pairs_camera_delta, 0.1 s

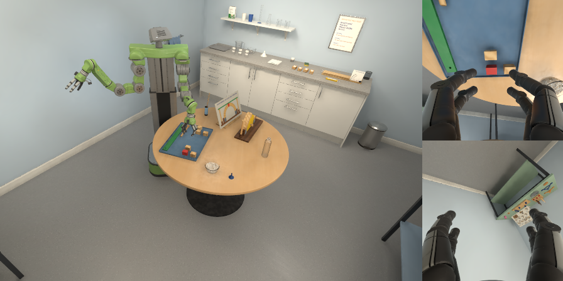R -1135 -427 1887, -65 75 14, 15 30 -94, 126, tips 18 -74 147, 18 74 147, -18 74 147, -18 -74 147. L -186 -65 1933, -12 87 48, 93 27 -25, 57, tips 18 36 147, 18 -36 147, -18 -37 146, -18 36 146. Base. Camera 1332, 6 -79 -61

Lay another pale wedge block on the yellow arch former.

R: position x=+0 y=+0 z=+0 thumb thumb_x=+0 thumb_y=+0 thumb_z=+0 index index_x=+0 index_y=+0 index_z=+0 middle middle_x=+0 middle_y=+0 middle_z=+0 ring ring_x=+0 ring_y=+0 ring_z=+0 | L: position x=-8 y=+44 z=+27 rotation rx=+3.9 ry=-0.2 rz=-2.2 grip=+1 thumb thumb_x=+0 thumb_y=-1 thumb_z=+0 index index_x=+0 index_y=+0 index_z=+0 middle middle_x=+0 middle_y=+0 middle_z=+0 ring ring_x=+0 ring_y=+0 ring_z=+0 | base forward=+0 left=+0 turn_left=+0.0
